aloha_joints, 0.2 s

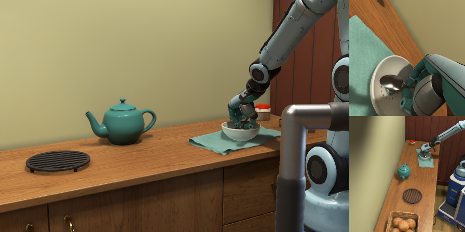R joints -24 -16 19 129 -31 8 7, 688 175 29, 20 -24 -95, 76 65 0, 0, tips 21 46 128, 22 64 130, 8 53 77, -12 51 69, -26 49 62. Camera -922 397 433, 98 1 -22, 1 -100 -1
[-0.420, -0.271, 0.333, 2.255, -0.544, 0.139, 0.125, 0.00, 0.021, 0.046, 0.128, 0.022, 0.064, 0.130, 0.008, 0.053, 0.077, -0.012, 0.051, 0.069, -0.026, 0.049, 0.062]

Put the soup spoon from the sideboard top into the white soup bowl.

[-0.419, -0.268, 0.332, 2.253, -0.543, 0.139, 0.123, 0.01, 0.021, 0.041, 0.128, 0.021, 0.070, 0.130, 0.008, 0.053, 0.077, -0.012, 0.051, 0.069, -0.025, 0.049, 0.063]
